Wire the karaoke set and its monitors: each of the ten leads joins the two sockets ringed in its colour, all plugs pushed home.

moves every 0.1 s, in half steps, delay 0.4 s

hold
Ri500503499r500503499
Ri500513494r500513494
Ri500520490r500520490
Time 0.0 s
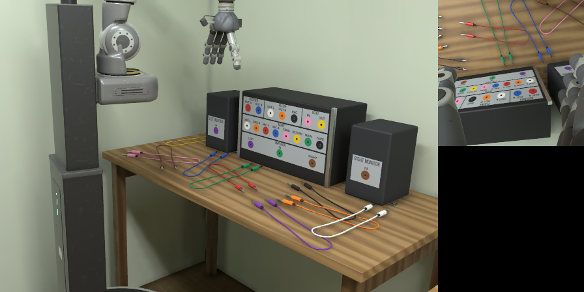C515 R503546697500600500452500588152t500408676i530590678m500590678r470590678e430431649

Ri500527483r500527483
Ri500521485r500521485
Ri500513489r500513489
Ri500507494r500507494
hold
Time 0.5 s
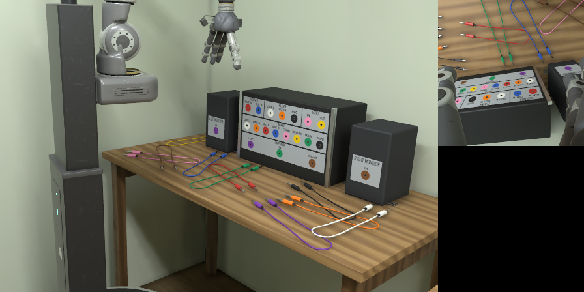C515 R503546697500600500452500588152t500407676i530610668m500590678r470610668e430431649

Rt500501500m500499500
R506512500502500495500t500509500m500491500
R518532497508500486500t500512500m500488500
R526546495510500481500t500511499m500489499
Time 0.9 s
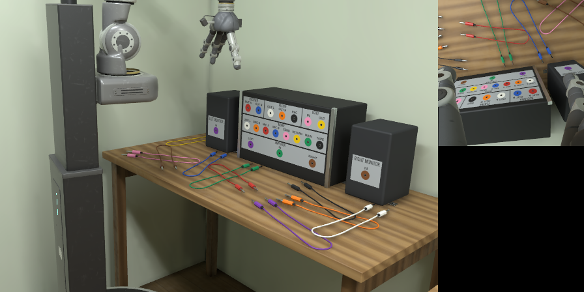C515 R503546697500600500452500588152t500407676i530624657m500590678r470624657e430431649

R528550496511500479500t500509499m500490499
R528550496513500478500t500507500m500489500
R528550496513500478500t500507500m500488500
R528550494511500479500t500507500m500488500
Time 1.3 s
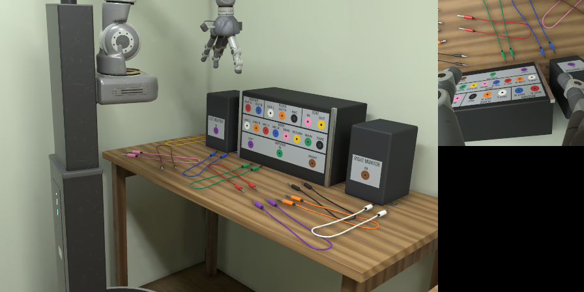C515 R506551697507600503452500588139t500417677i530625657m500579679r470625657e430431649

R526546495511500479500t500507500m500488500
R516530498509500484500t500508500m500488500
R506512500t500508499m500488500
Rt500509500m500488497
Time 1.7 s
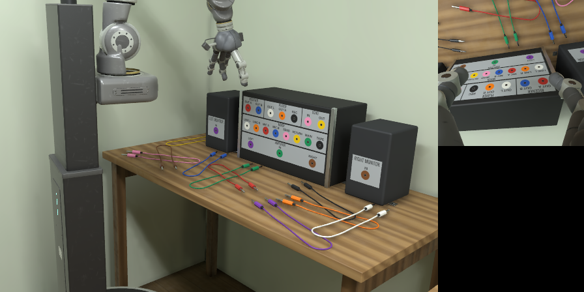C515 R513562697522597512452500588116t500426676i530625657m500566678r470625657e432431650

Rt500509500m500488491
Rt500510500m500487485
Rt500510500m500488486
Rt500510500m500489491
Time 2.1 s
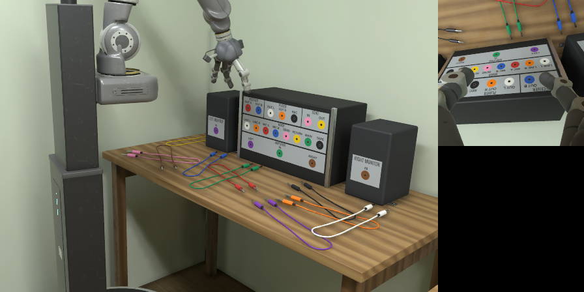C515 R516568696530594517452500588093t500435676i530625657m500551678r470625657e435432650

Rt500510495m500490496
Rt500512489m500494499
Rt500512485m500495500
R499494498t500513486m500495500
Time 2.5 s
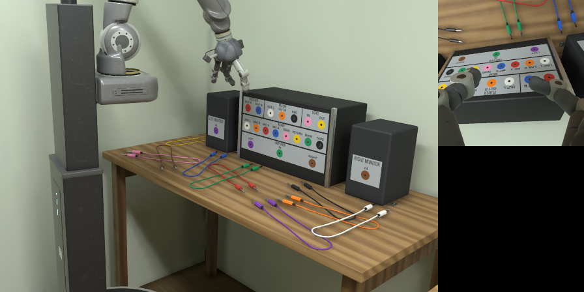C515 R516568696530594517452500588065t500445676i530625657m500533662r470625657e435432650

R499480498t500510491e500482500
R500464500t500507496e503464501
R500454500t500505500e500456500
R500450500t500505501e495458498
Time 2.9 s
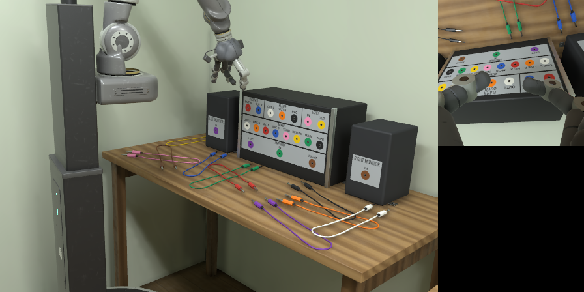C515 R516567696530594517452500588041t500461664i530625657m500525660r470625657e435432650

R500454500t500503501e497458499
R500460500t500504499i500497503m500495498r500497503e503460501
R500468500t500502500i500500501m500499500r500500501e508460504
R502484499t500503499i500499501m500496499r500499501e510474503
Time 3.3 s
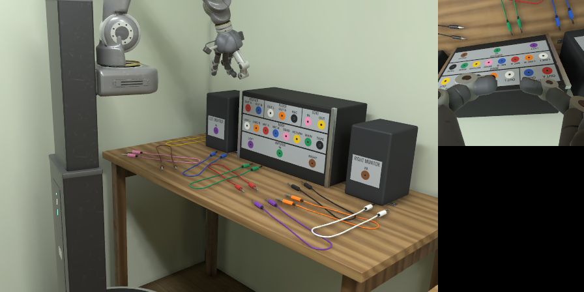C515 R516559696530594517452500588029t500470657i530625657m500522660r470625657e434425650

Rt500501500i500501499m500502501r500501499
Rt500502500
hold
hold
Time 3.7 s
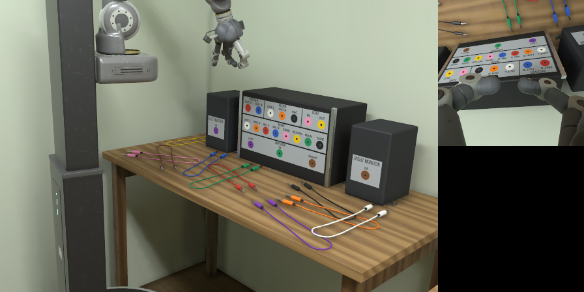C515 R516550696530594517452500588023t500474658i530624657m500520659r470624657e435416650

R500508500499510503500
R500518500496520508500
R498526501497526510500
R498530501498530511500
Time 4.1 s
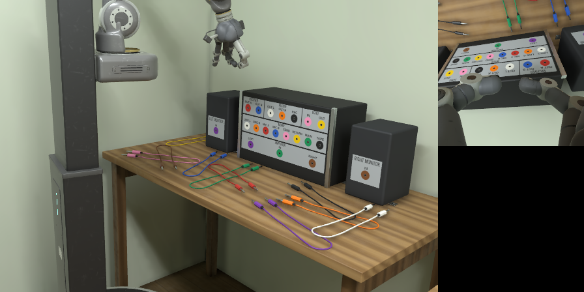C515 R516551696530594517452500588022t500475658i530623659m500521660r470623659e435415650

R497532499498532511500
R497532497498534511500
R497534497500534513500
R497532497500534513500
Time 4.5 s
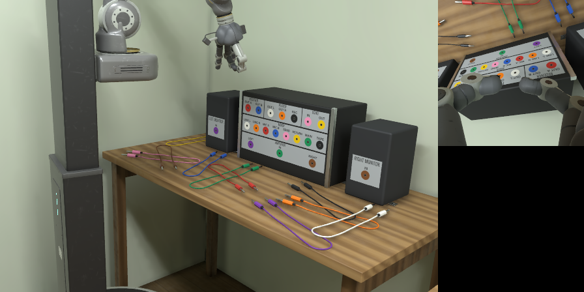C515 R516555696527596510467499594022t500476658i530623659m500521660r470623659e439416653

R497532497502534510500
R495532498502534510500
R495532498502534510500
R494532496504534509500
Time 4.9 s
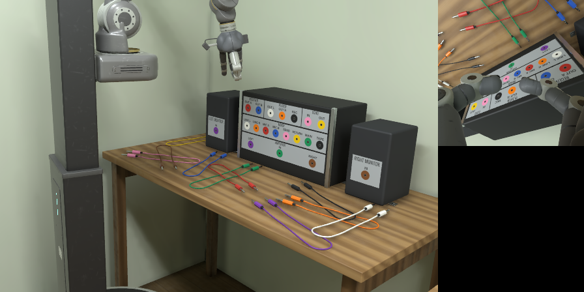C515 R515563696519598504493498600022t500476658i530623659m500521660r470623659e447419658

R494532496505534509500
R494530496505534509500
R494530496506534511500
R497530497508534510500
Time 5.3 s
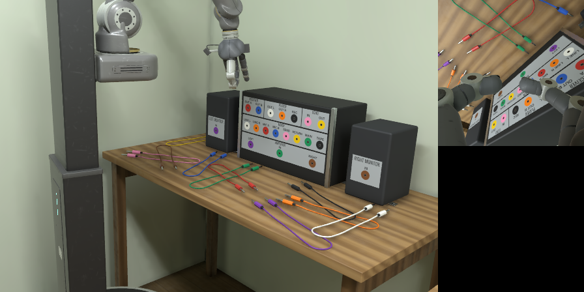C515 R514570695512599501521497598022t500476658i530623659m500521660r470623659e454422663

R497530497507534508500
R495528498507534508500
R497528497509532507500
R497528499512532508500
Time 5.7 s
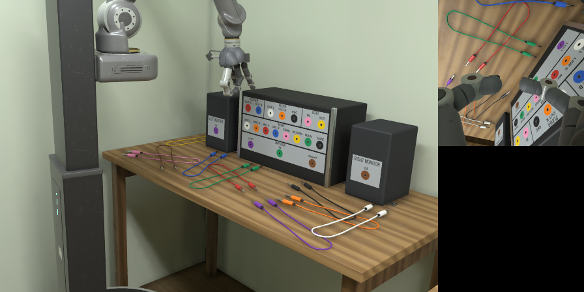C515 R512578694504600503549495587022t500476658i530623659m500521660r470623659e462426665

R499528498512534508500
R499528498511534507500
R498528501513534506500
R498530501513532506500
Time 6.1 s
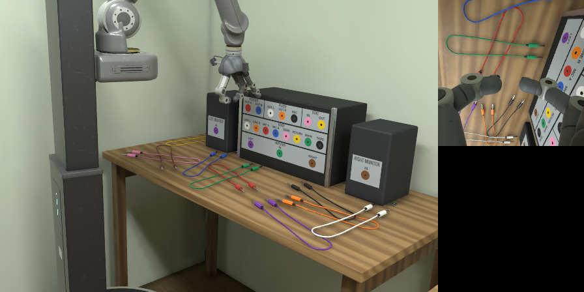C515 R511585694499600509570494571022t500476658i530623659m500521660r470623659e469430664

R502528499512532504500
R503528501512534504500
R501530504514534503500
R501530504513532501500
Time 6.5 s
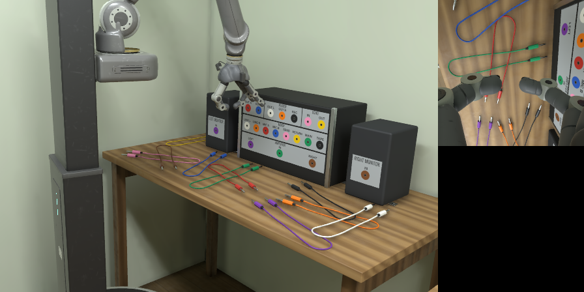C515 R511590694498598517585492552022t500476658i530623659m500521660r470623659e475433660

R501530502513534500500
R501532504513534500500
R502534506511534500500
R502534506510534498500
